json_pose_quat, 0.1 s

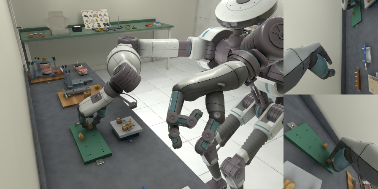R 875 -68 40, 5 -42 -90, 100 -6 8, 0, tips 21 43 153, 24 74 155, 9 54 83. L 807 422 263, 54 46 -70, -71 70 -8, 10, tips 21 -36 153, 23 -80 155, 9 -55 93. Base. Camera 1046 670 527, -43 -79 -44, -88 48 0
{"right": {"position": [0.875, -0.068, 0.040], "rotation": [0.176, 0.716, 0.663, -0.130], "gripper": 0.000, "thumb": [0.021, 0.043, 0.153], "index": [0.024, 0.074, 0.155], "middle": [0.009, 0.054, 0.083]}, "left": {"position": [0.807, 0.422, 0.263], "rotation": [0.369, -0.372, 0.845, 0.113], "gripper": 0.010, "thumb": [0.021, -0.036, 0.153], "index": [0.023, -0.080, 0.155], "middle": [0.009, -0.055, 0.093]}, "base": [0.000, 0.000, 0.000]}

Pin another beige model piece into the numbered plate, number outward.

{"right": {"position": [0.875, -0.068, 0.055], "rotation": [0.176, 0.715, 0.664, -0.129], "thumb": [0.021, 0.051, 0.152], "index": [0.025, 0.067, 0.153]}, "left": {"thumb": [0.022, -0.037, 0.154], "index": [0.023, -0.079, 0.155]}}
